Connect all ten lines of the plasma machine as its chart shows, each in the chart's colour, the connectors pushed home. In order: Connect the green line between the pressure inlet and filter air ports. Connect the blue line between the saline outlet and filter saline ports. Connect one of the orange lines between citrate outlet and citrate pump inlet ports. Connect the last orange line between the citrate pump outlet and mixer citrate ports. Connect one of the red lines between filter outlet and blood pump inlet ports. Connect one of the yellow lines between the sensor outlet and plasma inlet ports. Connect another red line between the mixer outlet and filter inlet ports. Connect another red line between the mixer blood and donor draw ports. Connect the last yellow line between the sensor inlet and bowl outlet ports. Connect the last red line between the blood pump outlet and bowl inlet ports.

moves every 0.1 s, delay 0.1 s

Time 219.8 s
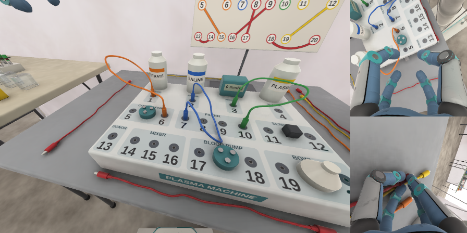C540 R634568275490567426424447462010t500484621i504500627m500507626r485500621e634476268 L451492310549586490507484402042t500527623i528500624m500472623r472500623e371456268 E500541

R500468499500499500500i485500493
R500454501501498501500t500502499i484500491m500483491r504500498
R501448506502498502500t500498503i495500498m500493500r497500503
R501448512503498502500t500499503i499500498m500494498r498500503e505468488
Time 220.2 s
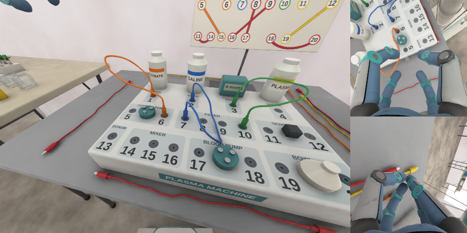C540 R635556275491567426425447460008t500486620i502500626m500508626r489500620e637467263 L451492310549586490507484402042t500527623i528500624m500472623r472500623e371456268 E500541

R502449519503497503500t500500502i504500498m500494496r499500503e500472495
R503450524504496503500t500504501i504500498r503500501e499480498
R504453528505496503500t500505500r504500500e497484500
R503466521503497503500t500505500r505500500
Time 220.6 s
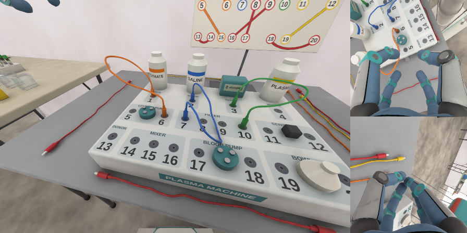C540 R635534283492571430429446454010t500486623i499500623m500510627r487500623e638455260 L451492310549586490507484402042t500527623i528500624m500472623r472500623e371456268 E500541

R501486509t500506500r506500500
Rt500506500r506500500
R500500499500500500500t500507499r507500499
Rt500505497i498500499m500491495r505500497
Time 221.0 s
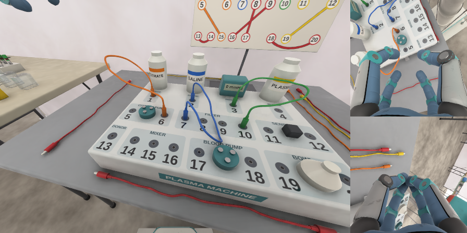C540 R636526289492572432432446451005t500490625i502500622m500509626r491500624e637452261 L451492310549586490507484402042t500527623i528500624m500472623r472500623e371456268 E500541

Rt500507496i495500497m500488493r508500495
R500504498m500488494
R499511497499501499500i495500498
R499523495498503498500t500501498i502500499m500496496r502500498
